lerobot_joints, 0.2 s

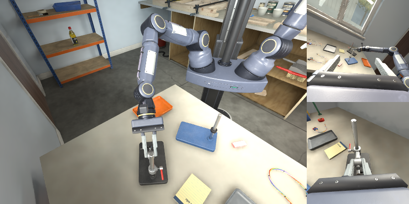R joints 28 56 25 68 14 14 111, 750 -263 72, 75 35 -56, 42 -91 0, 22. L joints 35 -9 -11 133 71 81 66, 346 232 297, 65 -76 -7, -69 -62 38, 110. Torso joints 463. Camera 981 -163 550, -69 -25 -68, -31 95 -3
{"right_j1.pos": 27.7, "right_j2.pos": 56.4, "right_j3.pos": 24.7, "right_j4.pos": 67.8, "right_j5.pos": 14.3, "right_j6.pos": 14.4, "right_j7.pos": 111.3, "right_grip.pos": 20, "left_j1.pos": 35.5, "left_j2.pos": -9.1, "left_j3.pos": -11.1, "left_j4.pos": 132.6, "left_j5.pos": 70.9, "left_j6.pos": 81.2, "left_j7.pos": 65.9, "left_grip.pos": 100, "t1.pos": 463.2}

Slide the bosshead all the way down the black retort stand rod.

{"right_j1.pos": 27.5, "right_j2.pos": 56.4, "right_j3.pos": 24.4, "right_j4.pos": 67.8, "right_j5.pos": 14.3, "right_j6.pos": 14.5, "right_j7.pos": 111.5, "right_grip.pos": 0, "left_j1.pos": 35.5, "left_j2.pos": -9.2, "left_j3.pos": -11.1, "left_j4.pos": 132.5, "left_j5.pos": 70.9, "left_j6.pos": 81.2, "left_j7.pos": 66.0, "left_grip.pos": 100, "t1.pos": 463.2}
